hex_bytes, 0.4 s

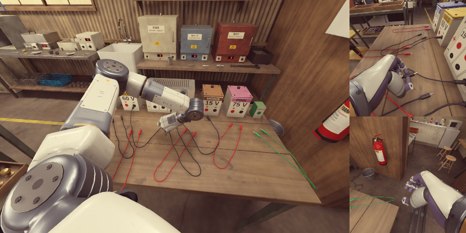R 522 246 107, 4 86 50, 100 0 -9, 22, tips 15 29 124, 21 65 126, 4 65 125, -12 66 122, -28 68 109. L -43 486 489, -11 87 49, 96 -3 27, 1, tips 18 -34 106, 19 -56 108, 7 -44 66, -10 -40 58, -21 -40 53. Base. Head 39 41. Camera 549, 0 66 75, 100 0 0

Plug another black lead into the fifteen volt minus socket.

800800800800800800C6F800800800800800800800800800800800800800800800B6F69499D54A7A3918FE97F57F680280180C7FF8017F37E78027F57F47FB7F67F2800800800800800
